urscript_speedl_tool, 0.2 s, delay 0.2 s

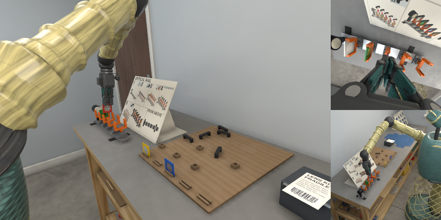R -330 258 1057, -11 99 -7, 58 1 -81, 2. Base. Camera 1284, -2 30 95, 100 8 0

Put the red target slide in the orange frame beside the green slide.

speedl(in_tool([0.008, -0.002, 0.008, 0.00, 0.00, 0.00]), a=5)
rq_move(255)
set_base([0.000, 0.000, 0.00])
